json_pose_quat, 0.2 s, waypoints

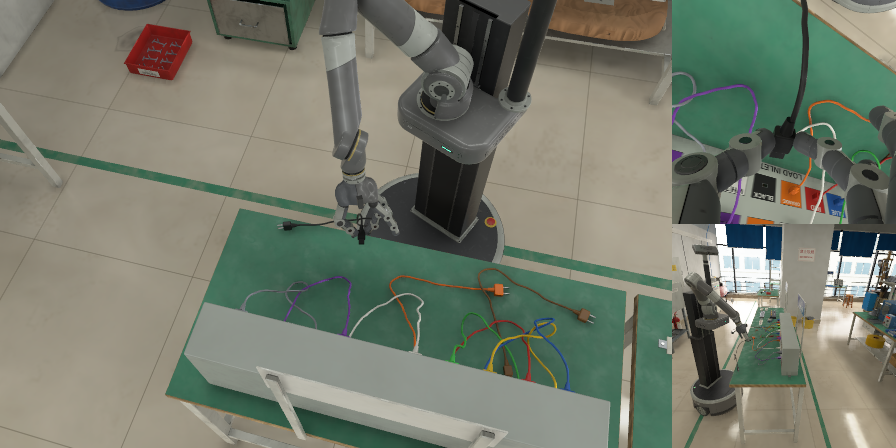R 460 22 970, 23 29 -93, -78 62 0, 16, tips 0 -21 175, 30 89 178, 0 19 177, -30 90 178. Base. Camera 1091 554 2471, -35 -35 -87, -64 77 -5
{"arm": {"position": [0.460, 0.022, 0.970], "rotation": [0.167, -0.428, 0.885, 0.082], "gripper": 0.016, "thumb": [0.000, -0.021, 0.175], "index": [0.030, 0.089, 0.178], "middle": [0.000, 0.019, 0.177], "ring": [-0.030, 0.090, 0.178]}, "base": [0.000, 0.000, 0.000]}

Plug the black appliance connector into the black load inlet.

{"arm": {"position": [0.452, 0.039, 0.972], "rotation": [0.164, -0.434, 0.882, 0.087], "gripper": 0.001, "thumb": [0.000, -0.002, 0.168], "index": [0.030, 0.092, 0.177], "middle": [0.000, -0.009, 0.165], "ring": [-0.030, 0.093, 0.177]}}
